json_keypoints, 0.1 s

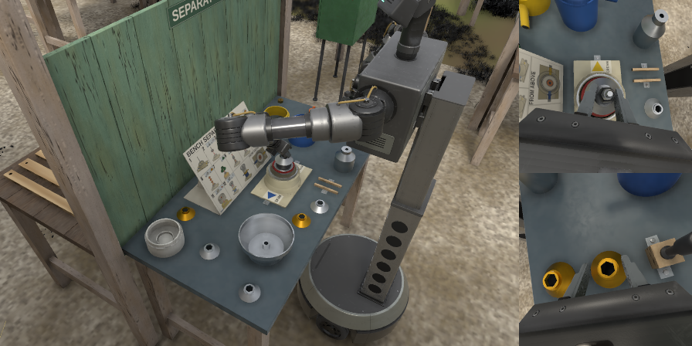R 319 -429 37, 4 58 -82, 100 -7 0, 56. L 400 87 169, -13 -56 -82, -97 23 -1, 31. Base. Camera -134 1179 1194, 37 -62 -69, -86 -52 0
{"right": {"points": [313.6, -497.6, 135.0, 280.4, -425.8, 37.1, 356.6, -431.5, 36.9]}, "left": {"points": [415.3, 153.5, 267.2, 374.9, 92.5, 168.6, 425.0, 80.6, 169.0]}, "base": [0.0, 0.0, 0.000]}

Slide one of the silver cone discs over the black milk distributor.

{"right": {"points": [313.6, -497.8, 135.1, 280.4, -425.9, 37.1, 356.6, -431.5, 37.0]}, "left": {"points": [414.5, 154.2, 245.1, 389.8, 89.6, 146.6, 409.3, 85.0, 146.8]}}
